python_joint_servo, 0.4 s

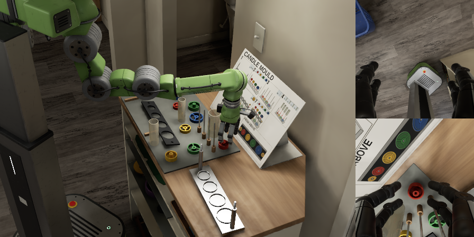R joints 55 12 68 20 138 123 -112, 380 -615 68, 0 0 -100, -97 -26 0, 47, tips 18 -32 147, 18 31 146, -18 31 146, -18 -31 146. L joints 45 -22 96 42 110 159 -167, 362 478 155, 0 0 -100, 61 -79 0, 126, tips 18 74 147, 18 -74 147, -18 -74 147, -18 74 147. Torso joints 743. Base. Camera -830 -1259 1200, 64 47 -61, 59 -80 0
right.servo_j([0.951, 0.202, 1.178, 0.349, 2.401, 2.146, -1.960])
right.gripper.move(0.047)
right.move_thumb(0.018, -0.032, 0.147)
right.move_index(0.018, 0.031, 0.146)
right.move_middle(-0.018, 0.031, 0.146)
right.move_ring(-0.018, -0.031, 0.146)
left.servo_j([0.786, -0.381, 1.679, 0.737, 1.924, 2.775, -2.914])
left.gripper.move(0.126)
left.move_thumb(0.018, 0.074, 0.147)
left.move_index(0.018, -0.074, 0.147)
left.move_middle(-0.018, -0.074, 0.147)
left.move_ring(-0.018, 0.074, 0.147)
torso.move(0.743)
base.move(0.000, 0.000, 0.000)

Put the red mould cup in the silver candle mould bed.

right.servo_j([0.958, 0.202, 1.089, 0.381, 2.452, 2.057, -1.906])
right.move_index(0.018, 0.032, 0.146)
right.move_middle(-0.018, 0.032, 0.146)
right.move_ring(-0.018, -0.032, 0.146)
left.servo_j([0.785, -0.380, 1.678, 0.737, 1.924, 2.775, -2.914])
